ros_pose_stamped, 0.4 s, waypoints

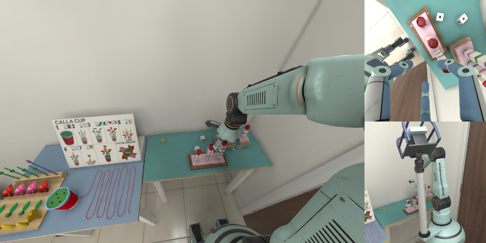R 343 -35 1026, 0 0 -100, 46 -89 0, 58, tips 0 -37 147, 32 18 147, -32 19 146. Base. Camera 53 199 1523, 69 -9 -72, -13 -99 0
pose: {position: {x: 0.3427, y: -0.0346, z: 1.0264}, orientation: {x: 0.971, y: 0.238, z: -0.001, w: 0.002}}
gripper: {position: 0.0575}
thumb: {thumb_x: 0.0000, thumb_y: -0.0370, thumb_z: 0.1466}
index: {index_x: 0.0319, index_y: 0.0179, index_z: 0.1466}
middle: {middle_x: -0.0316, middle_y: 0.0185, middle_z: 0.1464}
base: {forward: 0.0000, left: 0.0000, turn_left: 0.000}

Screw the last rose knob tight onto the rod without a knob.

pose: {position: {x: 0.3140, y: -0.0095, z: 1.0159}, orientation: {x: 0.798, y: 0.602, z: -0.002, w: -0.001}}
gripper: {position: 0.0725}
thumb: {thumb_x: 0.0000, thumb_y: -0.0447, thumb_z: 0.1465}
index: {index_x: 0.0379, index_y: 0.0219, index_z: 0.1467}
middle: {middle_x: -0.0387, middle_y: 0.0222, middle_z: 0.1464}
base: {forward: 0.0000, left: 0.0001, turn_left: 0.000}
